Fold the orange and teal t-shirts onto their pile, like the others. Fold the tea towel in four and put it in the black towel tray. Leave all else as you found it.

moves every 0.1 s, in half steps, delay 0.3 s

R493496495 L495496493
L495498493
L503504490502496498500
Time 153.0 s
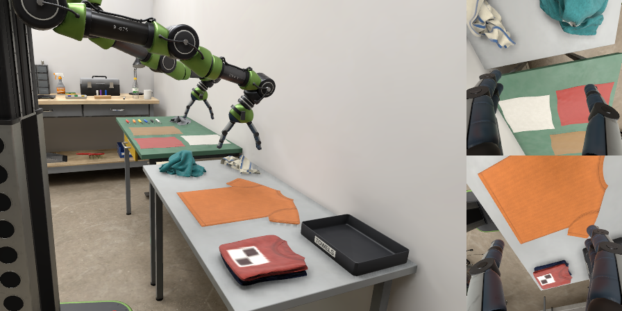C516 R511579571500600500599500514126t500425646i512574647m488574647e457492533 L458580727500600500401500486126t500575645i512426647m488426647e419509664

L512516482505492493500
L527532475509486487500
L540550463512478480500
L551566452513470474500
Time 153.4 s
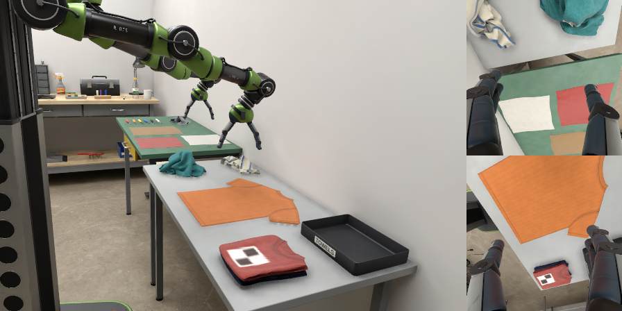C516 R511579571500600500599500513126t500425646i512574647m488574647e457492533 L458580726500600500401500486126t500575645i512426647m488426647e419508664

L559578439513462470500
L563586424512456468500
L566590408510448465500
L560590392506442463500
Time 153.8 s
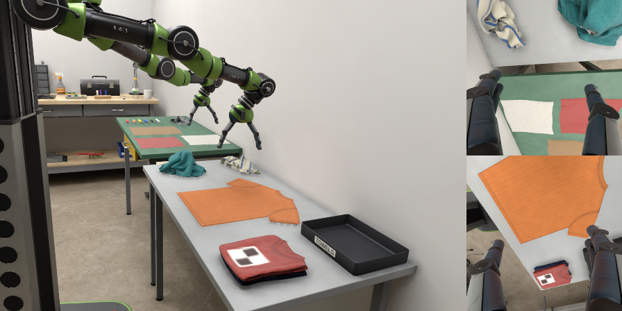C516 R511579571500600500599501513126t500425646i512574647m488574647e457492533 L465588722510599506404511474126t500575645i512426647m488426647e419516660

L552586375500436464500
L538580363494432466500
L522572348486430469500
L507564338481430472500
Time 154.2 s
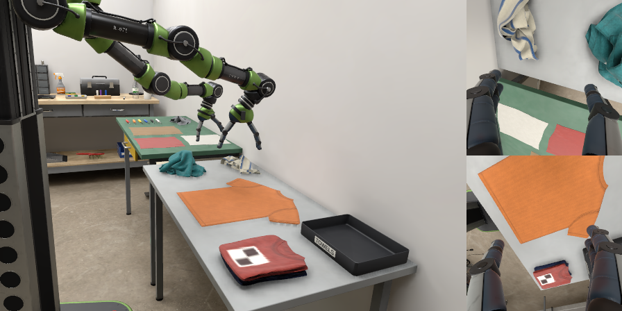C516 R511579571499600500599501513126t500425646i512574647m488574647e457492533 L476603708524596517418529451126t500575645i512426647m488426647e415532649

L492554332475430475500
L477542327470434481500
L468530331464440486500
L459518338463446490500
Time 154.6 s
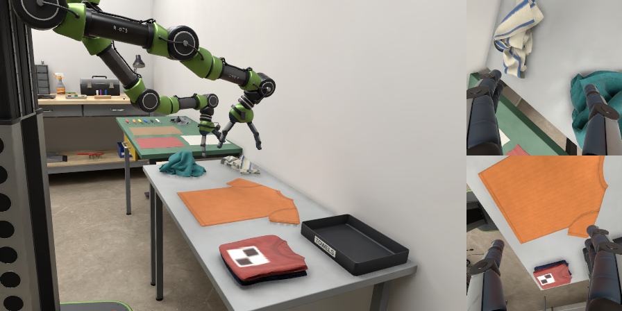C516 R511579571499600500599501513126t500425646i512574647m488574647e457492533 L481614686532592522447536423126t500575645i512426647m488426647e406549634

L456508350463454494500
L454502367466462498500
L458496386470470500500
L465494410476476501500
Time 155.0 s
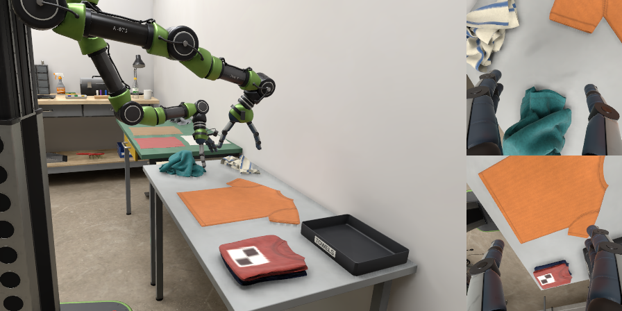C516 R510579571499600500599501513126t500425646i512574647m488574647e457493533 L476619660533593516478524406126t500575645i512426647m488426647e393561619

L472494437482484500500
L483496462
hold
hold
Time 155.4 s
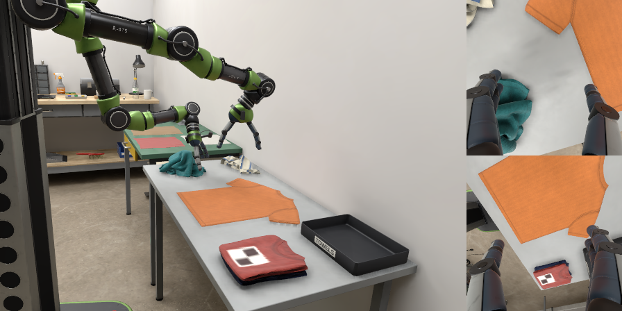C516 R510579571499600500599501513126t500425646i512574647m488574647e457493533 L470619643531595507494509401126t500575645i512426647m488426647e382566610

L498498496
hold
hold
hold
hold
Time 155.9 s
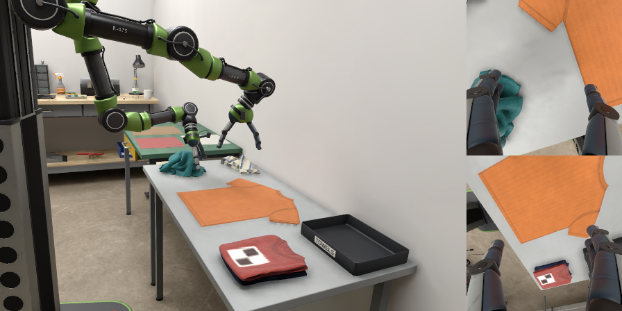C516 R510579571499600500599501513126t500425646i512574647m488574647e457493533 L469619640531595504497506400126t500575645i512426647m488426647e379567608

L498498496
L496496497
hold
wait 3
R494500497
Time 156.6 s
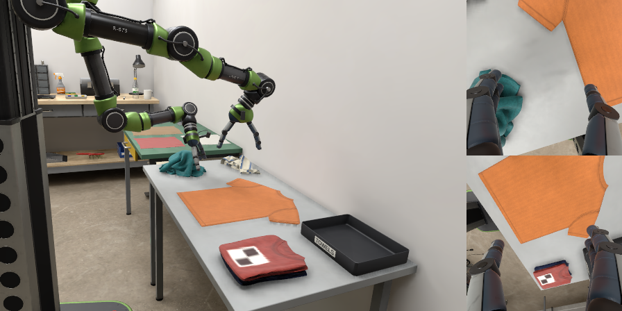C516 R510579571500600500599501513126t500425646i512574647m488574647e457493533 L468619640531595504496506400126t500575645i512426647m488426647e379567608

R494504501500502498500
R493514509497506494500
R492526519497510488500
R490540531494514485500
R485552542492518481500
R476564553491524477500e454588524
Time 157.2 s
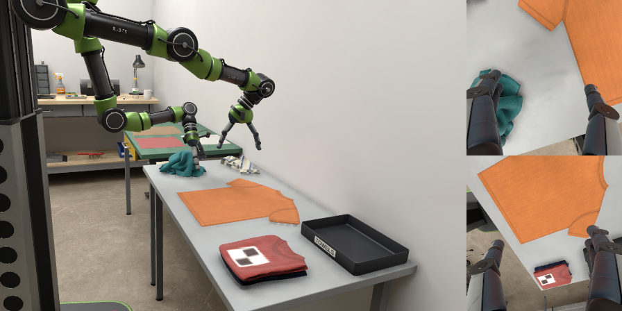C516 R510580571500600499599500513126t500425646i512574647m488574647e457494533 L468618640531595504496506400126t500575645i512426647m488426647e379567608

R469572560491530473500e445592525
R458580567492536471500e432600524
R444584571496542468500e424614523
R428586573498546468500
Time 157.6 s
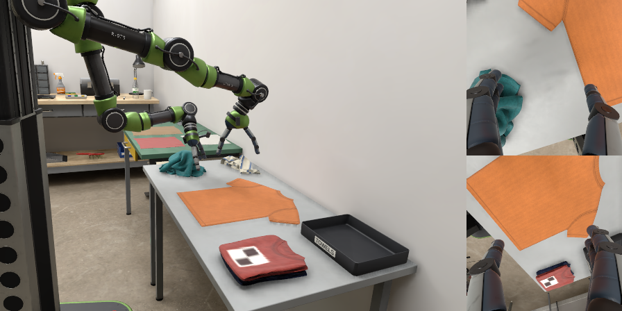C516 R509588577509599495600491504126t500425646i512574647m488574647e453502536 L468618640531595504496506400126t500575645i512426647m488426647e379567608

R410586573502550470500
R391586569507554471500
R373584566511558475500
R356578557516562478500
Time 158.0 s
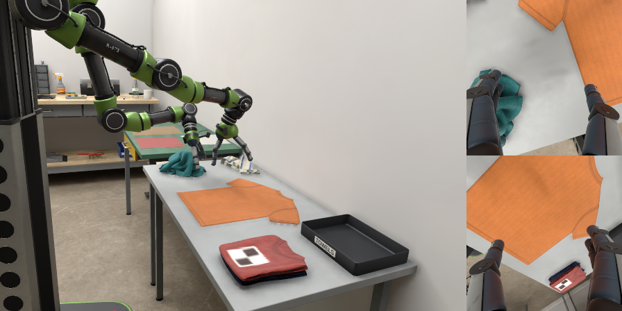C516 R503600589523597487596475484126t500425646i512574647m488574647e442519540 L468618640531595504496506400126t500575645i512426647m488426647e379567608

R340570547520564483500
R329562536525564489500
R320552526530564496500
R314542514532562502500
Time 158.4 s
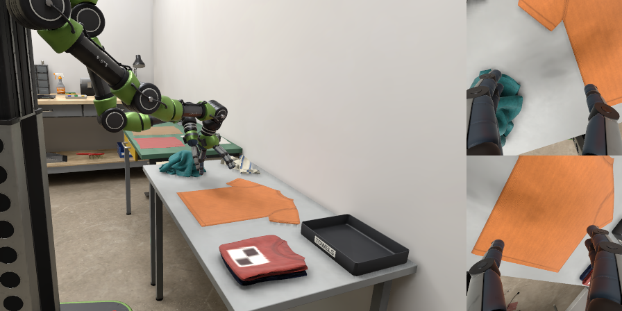C516 R486614599532593482582463456126t500425646i512574647m488574647e424538539 L468618640531595504496506400126t500575645i512426647m488426647e379567608

R313532504533560508500
R314520496534556514500
R319508489534552518500
R329496482533546522500
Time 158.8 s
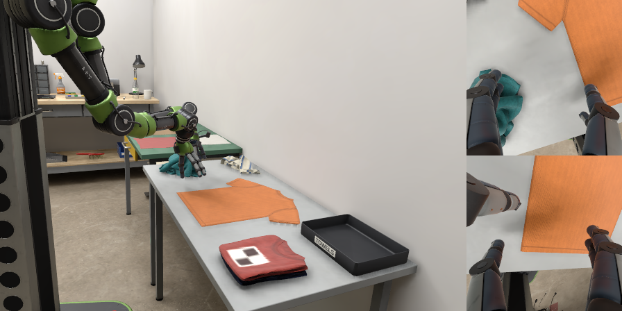C516 R459623605530594484560468427126t500425646i512574647m488574647e405555529 L468618640531595504496506400126t500575645i512426647m488426647e379567608

R342488479531540524500
R356480475529536527500
R374476475527530527500
R390474475523526525500
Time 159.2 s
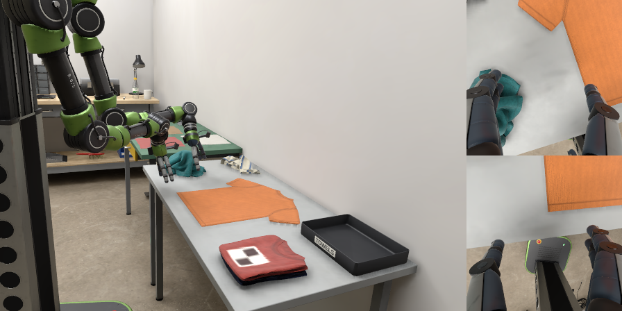C516 R431625604520598494538487408126t500425646i512574647m488574647e389565513 L468618640531595504496506400126t500575645i512426647m488426647e379567608

R411474478519520522500
R429476482514516518500
R450480486512510513500
R469488490
